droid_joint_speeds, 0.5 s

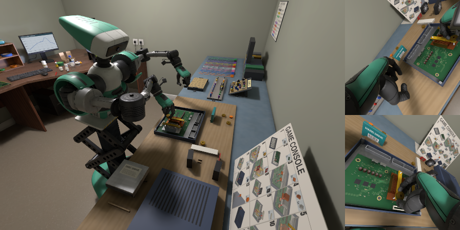R joints 100 5 -95 114 58 -106 122, 378 88 80, 0 0 -100, 96 -28 0, 18, tips 14 30 124, 23 63 125, 7 64 125, -10 43 56, -22 42 51. L joints 106 105 -84 134 93 -62 5, 398 320 163, 1 1 -100, -91 42 -1, 13, tips 17 -27 106, 17 -67 108, 6 -43 74, -10 -41 66, -21 -39 60. Torso joints 206. Base. Camera 698 -702 644, -29 78 -55, 94 34 -1

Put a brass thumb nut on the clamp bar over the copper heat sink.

[0.14, 0.61, -0.12, 0.38, -0.15, 1.22, -1.55, 0.70, -0.001, -0.017, 0.000, 0.001, 0.011, 0.001, 0.000, 0.014, 0.000, 0.000, 0.000, 0.000, 0.000, 0.000, 0.000, 0.00, 0.00, 0.00, -0.01, 0.01, 0.00, -0.01, 0.86, 0.000, 0.000, 0.000, 0.000, 0.000, 0.000, 0.000, 0.000, 0.000, 0.000, 0.000, 0.000, 0.000, 0.000, 0.000, -0.001, 0.000, 0.000, 0.000]
